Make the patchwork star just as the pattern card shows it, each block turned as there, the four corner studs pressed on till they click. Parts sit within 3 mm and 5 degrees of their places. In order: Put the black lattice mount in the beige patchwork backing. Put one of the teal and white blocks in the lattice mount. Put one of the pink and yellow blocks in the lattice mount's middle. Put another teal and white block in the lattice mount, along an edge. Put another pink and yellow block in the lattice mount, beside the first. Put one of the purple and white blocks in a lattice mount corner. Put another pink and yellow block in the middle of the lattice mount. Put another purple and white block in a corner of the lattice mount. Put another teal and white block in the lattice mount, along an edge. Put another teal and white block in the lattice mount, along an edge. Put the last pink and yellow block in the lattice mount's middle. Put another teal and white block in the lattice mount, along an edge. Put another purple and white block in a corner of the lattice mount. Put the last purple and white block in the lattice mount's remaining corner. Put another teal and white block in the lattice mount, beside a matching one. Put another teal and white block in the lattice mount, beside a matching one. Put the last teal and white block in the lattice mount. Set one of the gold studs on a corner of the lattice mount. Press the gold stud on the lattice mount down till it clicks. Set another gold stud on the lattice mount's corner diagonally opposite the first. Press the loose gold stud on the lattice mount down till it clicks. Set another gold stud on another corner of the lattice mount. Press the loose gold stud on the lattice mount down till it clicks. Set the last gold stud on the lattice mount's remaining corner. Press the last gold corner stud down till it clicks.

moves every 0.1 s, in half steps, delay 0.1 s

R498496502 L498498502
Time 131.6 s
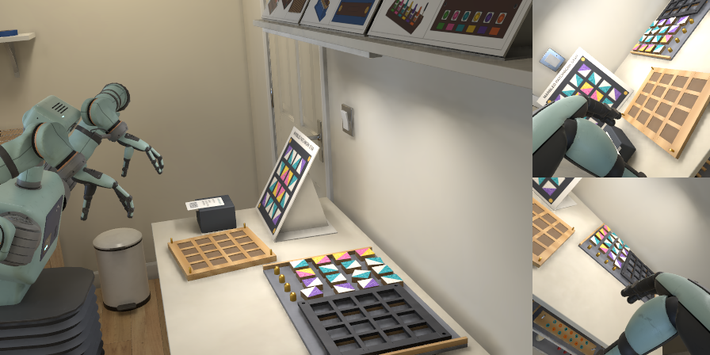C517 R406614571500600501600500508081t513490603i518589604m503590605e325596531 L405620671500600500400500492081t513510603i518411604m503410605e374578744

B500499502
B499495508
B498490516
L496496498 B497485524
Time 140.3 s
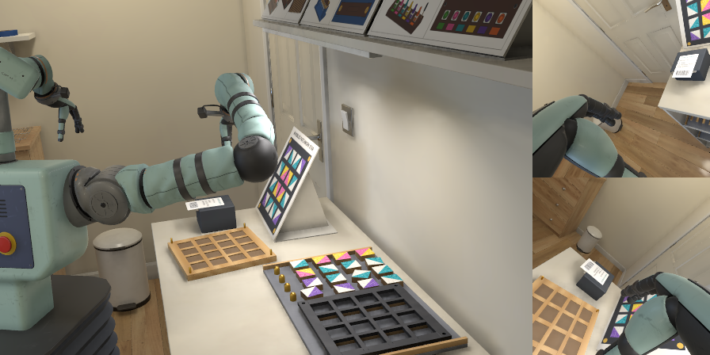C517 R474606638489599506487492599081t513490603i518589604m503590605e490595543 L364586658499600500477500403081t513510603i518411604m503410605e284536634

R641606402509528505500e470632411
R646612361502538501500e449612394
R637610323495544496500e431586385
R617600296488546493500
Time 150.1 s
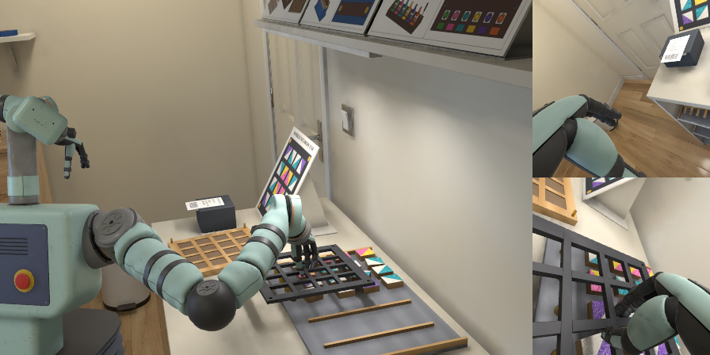C517 R508662591500600499548500588018t514526604i516553605m504560605e468636506 L364612657499600500477500403081t513510603i518411604m503410605e284560639

R418496597
R419498595502496501500e554472560
R419498595502496501500
R421498596t500520492
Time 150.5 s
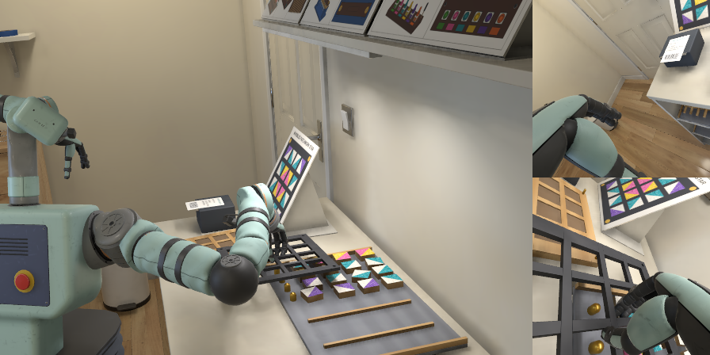C517 R490663613500600499546500589018t514526604i516553605m504560605e480629519 L364612657499600500477500403081t513510603i518411604m503410605e284561639

R421500595502496501500
R419502595
R418504597502496501500
R418504597502496501500
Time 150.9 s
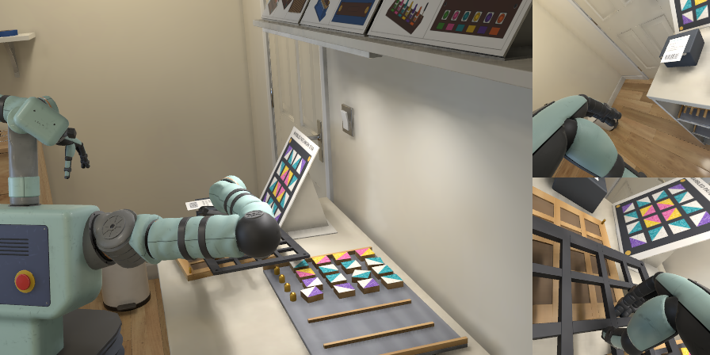C517 R473664634500600499544501590018t514526604i516553605m504560605e489613544 L364611657499600500477500403081t513510603i518411604m503410605e284561639

R422506592
R426506589502498501500
R438504574502496501500
R457502549t500520493m499491497
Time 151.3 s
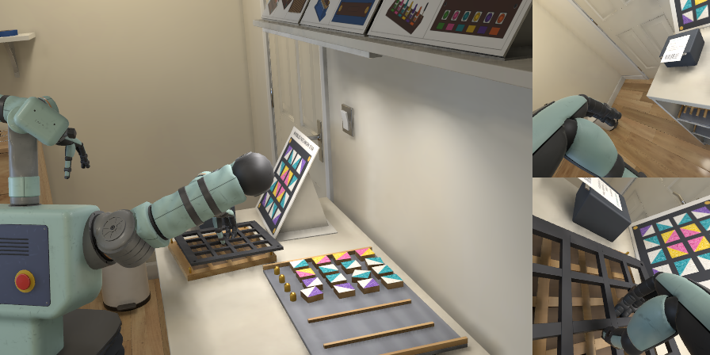C517 R458667654500600499542501591018t513526604i516553605m504560605e484593573 L364612658499600500477500403081t513510603i518411604m503410605e284561639

R474498526
hold
hold
hold
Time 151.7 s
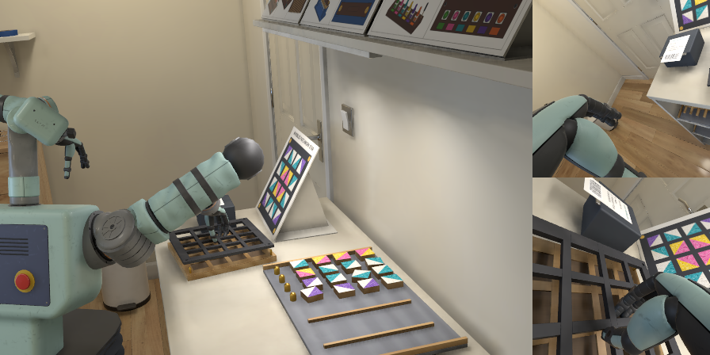C517 R455667657500600500542501591018t513526604i516553605m503560605e482591578 L364611657499600500477500403081t513510603i518411604m503410605e284561639

R498496499
R499498502503498499500
R501500503503496499500
R500502500503496499500
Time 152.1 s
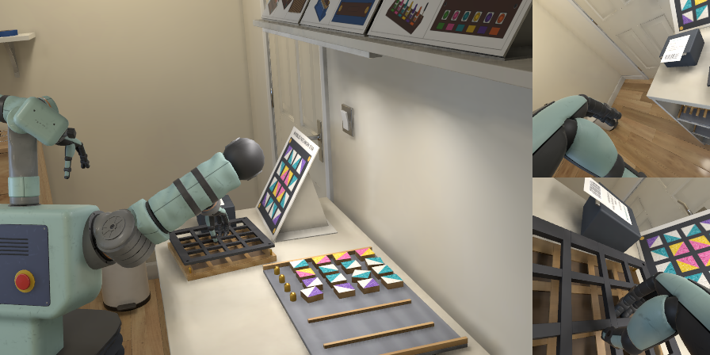C517 R455667658500600501540499592018t513526604i516553605m503560605e482591579 L364612658499600500477500403081t513510603i518411604m503410605e284561639

R499500497t499521492
R499500497
R498504499
R498506499
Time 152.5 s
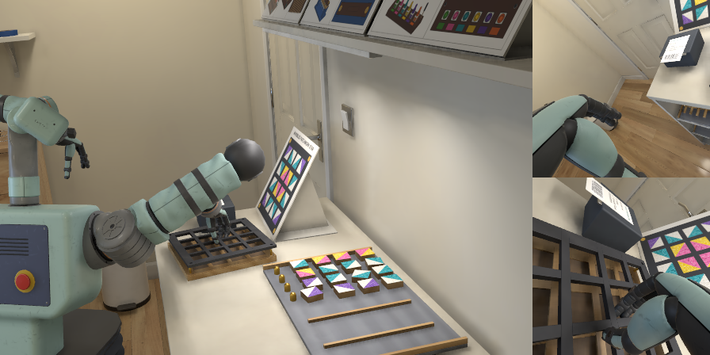C517 R455669658500600502539498592018t512526604i516553605m503560605e482591579 L364611657499600500477500403081t513510603i518411604m503410605e284561639

R499506497
R497508497
R497512497
R498496499
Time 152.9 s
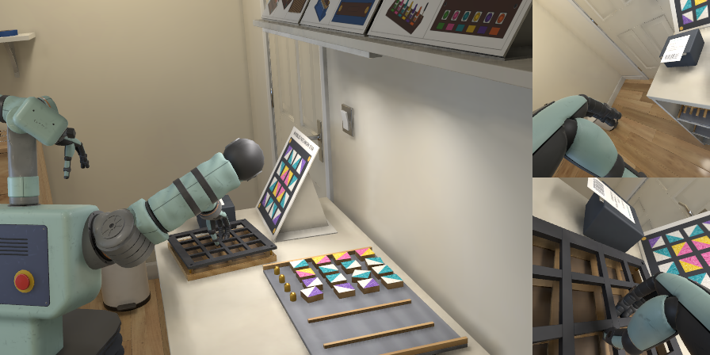C517 R455670658501600502539498592017t512527604i516553605m503560605e482591580 L364611657499600500477500403081t513510603i518411604m503410605e284561639

hold
hold
hold
R499496497
